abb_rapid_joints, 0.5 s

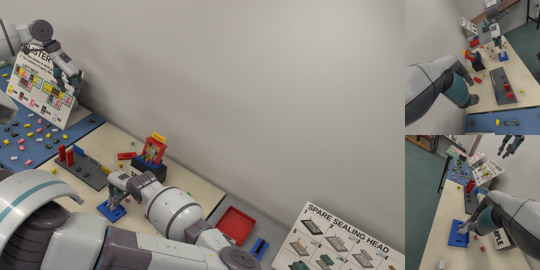R joints 73 56 -93 126 57 -33 8, 464 -40 113, 3 15 -99, 36 92 15, 0, tips 23 51 153, 27 69 155, 8 56 79. L joints 76 69 -58 100 109 -74 -49, 622 355 327, -1 0 -100, -25 97 0, 16, tips 22 -32 153, 23 -84 154, 9 -54 93. Torso joints 547. Base. Camera -224 -643 1274, 69 30 -66, 53 -83 17
T_ROB_R: MoveAbsJ [73.4,56.4,-92.7,126.4,56.6,-32.9,8.1], vmax, fine, tool0;
T_ROB_R: g_MoveTo 0.0;
T_ROB_R: Set_thumb [22.8,51.5,153.0];
T_ROB_R: Set_index [26.5,68.5,154.8];
T_ROB_R: Set_middle [8.5,55.8,78.8];
T_ROB_L: MoveAbsJ [75.6,68.7,-57.9,100.0,109.5,-73.8,-48.9], vmax, fine, tool0;
T_ROB_L: g_MoveTo 16.4;
T_ROB_L: Set_thumb [21.6,-32.2,152.9];
T_ROB_L: Set_index [22.7,-83.9,154.5];
T_ROB_L: Set_middle [8.7,-54.2,92.8];
Set_torso [546.6];
Set_base [0.0,0.0,0.0];

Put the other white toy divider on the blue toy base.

T_ROB_R: MoveAbsJ [72.1,56.5,-92.2,126.3,54.0,-32.1,9.2], vmax, fine, tool0;
T_ROB_R: Set_thumb [26.3,68.4,147.0];
T_ROB_R: Set_index [27.7,53.0,148.6];
T_ROB_R: Set_middle [8.5,55.9,78.8];
T_ROB_L: g_MoveTo 16.6;
T_ROB_L: Set_thumb [21.7,-31.6,153.0];
T_ROB_L: Set_index [22.3,-83.8,154.4];
T_ROB_L: Set_middle [8.6,-54.3,93.0];
Set_base [-0.1,0.1,0.0];
